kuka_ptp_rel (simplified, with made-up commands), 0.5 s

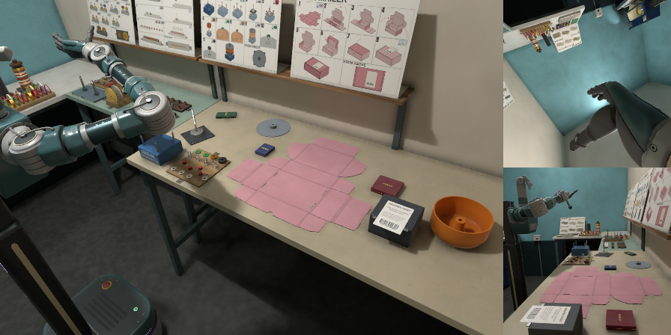R joints 98 40 -75 117 -8 9 -2, 447 143 503, 55 72 42, -70 67 -24, 96, tips 15 -12 123, 21 106 124, 4 106 125, -13 107 122, -28 104 102. Torso joints 651. Base. Camera -198 -1174 834, 60 53 -60, 60 -79 -9

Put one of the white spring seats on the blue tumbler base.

PTP_REL {A1 -6.23, A2 8.18, A3 5.77, A4 5.84, A5 30.28, A6 -32.71, A7 8.92}
